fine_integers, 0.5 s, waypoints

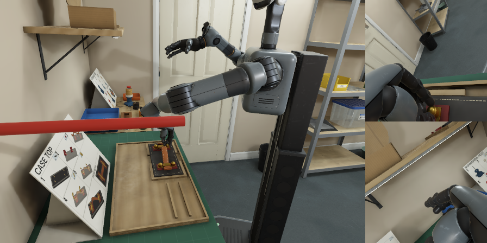R 461 -119 1330, 35 85 -40, 91 -40 -5, 96, tips 17 -13 122, 29 106 123, 6 107 125, -18 107 121. L 474 2 873, 0 0 -100, 49 87 0, 7, tips 15 -35 124, 25 -61 126, 6 -56 123, -13 -41 62. Base. Camera 218 1036 1440, 15 -91 -38, -98 -19 5
46053,-11882,132968,-18633,-11703,-11791,9600,1684,-1269,12194,2906,10595,12350,560,10699,12462,-1797,10678,12108,47357,225,87337,-7867,-30381,-38,714,1467,-3484,12352,2470,-6074,12613,560,-5621,12335,-1329,-4112,6186,0,0,0

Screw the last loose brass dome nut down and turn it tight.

46091,-11849,132943,-18635,-11702,-11784,9600,1682,-1267,12194,2905,10594,12350,560,10697,12462,-1797,10676,12109,47304,364,87042,-7827,-30337,-142,2087,1661,-2760,12333,2499,-6577,12397,560,-6316,12434,-1328,-4012,6600,2,0,8
